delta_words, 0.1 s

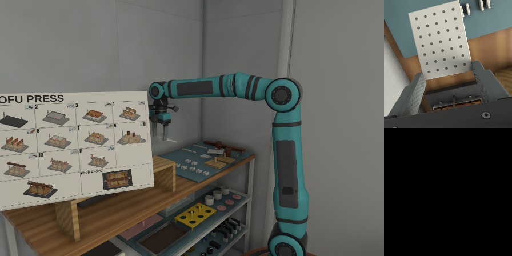R -155 313 1195, -4 100 5, 71 6 -70, 68. Base. Camera 489, 0 22 98, 100 -1 0

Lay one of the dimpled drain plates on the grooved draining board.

R left 36 up 9 near 25 tipnear 2 ccw 12 tipleft 2 close 10 B500500500
